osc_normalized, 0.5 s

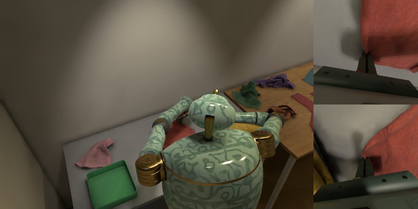R 393 -204 20, -8 -2 -100, -29 96 0, 2. L 643 -53 20, 30 9 -95, -29 96 0, 3. Base. Camera -474 296 1152, 75 -14 -64, -22 -97 -6

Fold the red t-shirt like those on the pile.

[-0.002, -0.001, 0.043, 0.000, 0.000, 0.000, 0.97, 0.002, 0.002, 0.032, 0.000, 0.000, 0.000, 0.98, 0.000, 0.000, 0.000]
